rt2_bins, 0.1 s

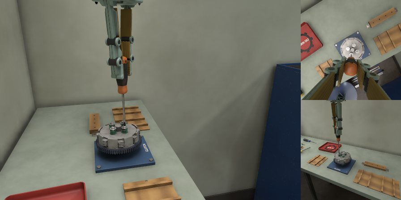R 775 -10 272, 0 0 -100, 3 -100 0, 31. Base. Camera 429 524 395, 42 -85 -32, -90 -44 0

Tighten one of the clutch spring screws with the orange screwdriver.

0 129 128 128 128 128 96 224 128 128 128
